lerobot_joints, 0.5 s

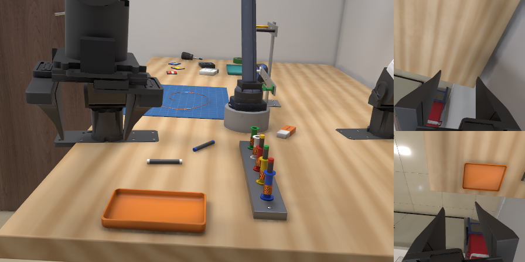R joints 3 27 70 85 93 -2, 400 -293 131, -2 -5 -100, -9 99 -5, 65. L joints 0 25 73 81 89 -4, 400 296 125, 1 -3 -100, 8 100 -2, 75. Camera 842 -249 281, -93 15 -32, 15 99 4
{"right_j1.pos": 3.1, "right_j2.pos": 26.7, "right_j3.pos": 69.5, "right_j4.pos": 84.9, "right_j5.pos": 93.1, "right_j6.pos": -2.3, "right_grip.pos": 87, "left_j1.pos": 0.5, "left_j2.pos": 24.9, "left_j3.pos": 73.2, "left_j4.pos": 81.5, "left_j5.pos": 88.5, "left_j6.pos": -4.3, "left_grip.pos": 100}

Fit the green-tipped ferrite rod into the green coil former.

{"right_j1.pos": 20.9, "right_j2.pos": 22.2, "right_j3.pos": 77.2, "right_j4.pos": 82.4, "right_j5.pos": 93.2, "right_j6.pos": -11.8, "right_grip.pos": 50, "left_j1.pos": 0.5, "left_j2.pos": 24.9, "left_j3.pos": 73.2, "left_j4.pos": 81.5, "left_j5.pos": 88.5, "left_j6.pos": -4.3, "left_grip.pos": 100}
